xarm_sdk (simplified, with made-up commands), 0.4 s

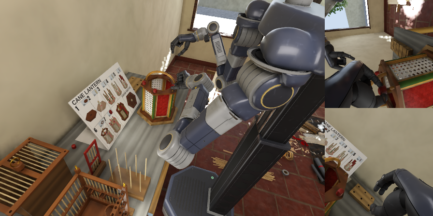R 401 -370 337, 36 8 -93, 91 19 37, 27, tips 15 26 124, 24 67 126, 7 67 125, -10 40 66, -21 39 60. L 347 -144 251, 80 -15 -58, 17 99 -1, 7, tips 16 -30 125, 16 -60 126, 7 -44 67, -10 -41 60, -22 -41 54. Base. Camera 233 607 735, 16 -74 -65, -95 -28 9
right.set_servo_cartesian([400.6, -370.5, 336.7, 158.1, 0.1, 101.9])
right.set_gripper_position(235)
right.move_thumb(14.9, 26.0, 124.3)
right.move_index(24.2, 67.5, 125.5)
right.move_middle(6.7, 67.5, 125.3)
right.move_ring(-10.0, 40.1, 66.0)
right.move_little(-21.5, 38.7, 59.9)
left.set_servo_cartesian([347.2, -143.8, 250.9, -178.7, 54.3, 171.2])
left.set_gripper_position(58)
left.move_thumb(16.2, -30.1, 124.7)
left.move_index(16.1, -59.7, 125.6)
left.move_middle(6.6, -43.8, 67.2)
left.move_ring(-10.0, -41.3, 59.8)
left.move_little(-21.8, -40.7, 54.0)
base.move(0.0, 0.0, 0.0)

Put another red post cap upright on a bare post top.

right.set_servo_cartesian([400.7, -370.7, 336.6, 158.1, 0.1, 101.9])
right.set_gripper_position(239)
right.move_thumb(15.1, 25.8, 124.3)
right.move_middle(6.7, 67.5, 125.2)
right.move_ring(-10.1, 40.2, 66.1)
right.move_little(-21.2, 38.6, 59.9)
left.set_servo_cartesian([347.9, -144.2, 250.9, -179.8, 52.6, 168.6])
left.set_gripper_position(0)
left.move_thumb(16.5, -35.9, 123.3)
left.move_index(16.4, -54.8, 123.9)
left.move_middle(6.6, -43.7, 68.2)
left.move_ring(-10.1, -41.3, 59.7)
left.move_little(-20.8, -39.8, 55.0)
base.move(0.1, -0.1, 0.0)
